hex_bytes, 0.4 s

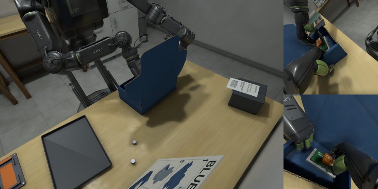R -7 489 554, -1 100 -1, 69 0 -73, 35, tips 15 20 124, 21 70 125, 4 70 125, -13 70 122, -28 67 109. L 90 527 655, -2 100 -5, 77 4 63, 3, tips 16 -46 121, 21 -64 125, 4 -64 124, -13 -63 121, -27 -62 109. Base. Camera 1327, -3 70 72, 100 5 0

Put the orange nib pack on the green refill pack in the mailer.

7FA7FE7F481981180090D8017028287FF8A181980686880E7F685E8037FF839800800800800800800800FFF800800800800800800800800800800800800800800800800800800
